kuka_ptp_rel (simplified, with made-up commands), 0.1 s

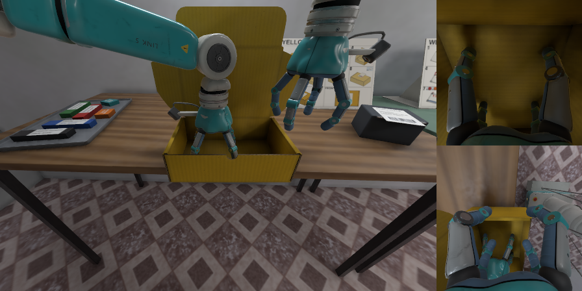R joints 94 48 -90 104 -84 74 116, 443 -146 909, 1 -1 -100, -73 68 -1, 77, tips 0 -46 123, 45 0 123, 0 45 123, -44 0 123. L joints 81 19 -85 72 -96 75 117, 478 23 792, 0 0 -100, 68 73 0, 126, tips 0 73 123, 73 0 123, 0 -73 123, -73 0 124. Torso joints 415. Base. Head 2 34. Camera 164 3 1026, 83 3 -56, 3 -100 0

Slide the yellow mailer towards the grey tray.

R: PTP_REL {A1 -0.03, A2 3.50, A3 0.11, A4 3.71, A5 0.04, A6 0.12, A7 0.66}
R: GRIP(79.5)
L: GRIP(117.5)
